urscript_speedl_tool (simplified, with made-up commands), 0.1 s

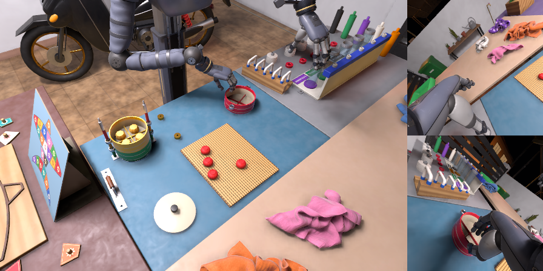R 109 733 913, 25 97 -1, 97 -25 -6, 25, tips 15 27 124, 21 67 125, 4 67 125, -12 68 121, -27 69 109. L 341 475 748, 0 100 0, -56 0 83, 96, tips 15 12 123, 21 -106 124, 4 -106 125, -13 -107 122, -28 -104 102. Base. Camera 818, 1 76 65, 100 -1 0

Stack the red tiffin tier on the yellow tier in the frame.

right: speedl(in_tool([-0.001, -0.009, 0.035, 0.00, 0.00, 0.00]), a=5)
right: rq_move(193)
right: set_thumb([0.001, 0.021, 0.000])
right: set_index([0.000, -0.020, 0.000])
right: set_middle([0.000, -0.026, 0.000])
right: set_ring([0.000, -0.025, 0.000])
right: set_little([0.004, -0.030, 0.000])
left: speedl(in_tool([0.000, 0.000, 0.000, 0.00, 0.00, 0.00]), a=5)
left: rq_move(0)
left: set_thumb([0.000, 0.000, 0.000])
left: set_index([0.000, 0.000, 0.000])
left: set_middle([0.000, 0.000, 0.000])
left: set_ring([0.000, 0.000, 0.000])
left: set_little([0.000, 0.000, 0.000])
set_base([0.000, 0.000, 0.00])
